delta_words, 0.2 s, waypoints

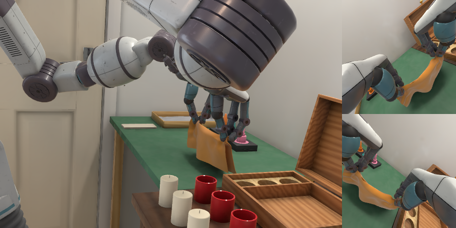R 176 272 1038, 8 100 4, 88 -9 46, 0, tips 21 46 154, 31 63 155, 5 60 154. L 120 272 1202, 9 100 2, -99 9 -13, 0, tips 21 -37 153, 29 -56 152, 6 -56 152. Base. Camera 1198, 2 22 98, 100 -8 0

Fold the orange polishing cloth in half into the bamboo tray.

R right 7 up 84 away 25 tipaway 1 ccw 3 tipright 3t501516495i499490496m500497499 L left 8 up 84 away 19 ccw 5 tipright 3t501492498i500503499m500500500 B500500500
